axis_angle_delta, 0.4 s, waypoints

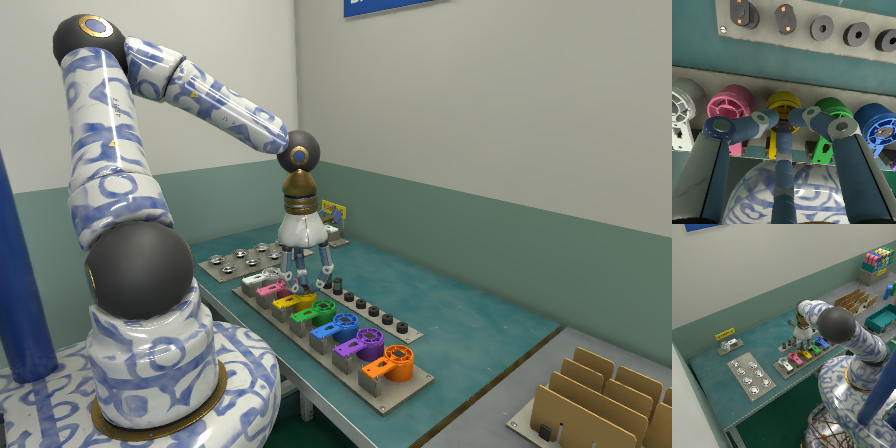R 358 102 56, 2 0 -100, -39 -92 0, 13, tips 0 -15 146, 12 7 146, -13 7 146. Base. Camera -41 -468 416, 61 73 -32, 77 -64 -1

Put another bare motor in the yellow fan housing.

position: 0.0 0.0 -0.2; rotation: 0.56 -0.71 0.43 0.1; gripper: 1.0; thumb: 0.0 0.0 0.0; index: 0.0 0.0 0.0; middle: 0.0 0.0 0.0
base: 0.0 0.0 0.0
